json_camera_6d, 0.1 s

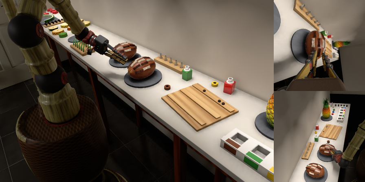R -74 -176 1240, 84 53 -12, 21 -52 -83, 18. Base. Camera 1510, -11 -83 -55
{"arm": {"position": [-0.074, -0.176, 1.240], "rotation": [0.502, -0.667, 0.550, 0.208, -0.524, -0.826], "gripper": 0.018}, "base": [0.000, 0.000, 0.000]}

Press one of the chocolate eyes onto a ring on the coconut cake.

{"arm": {"position": [-0.062, -0.191, 1.198], "rotation": [0.552, -0.654, 0.517, 0.293, -0.428, -0.855], "gripper": 0.018}, "base": [0.000, 0.000, 0.000]}
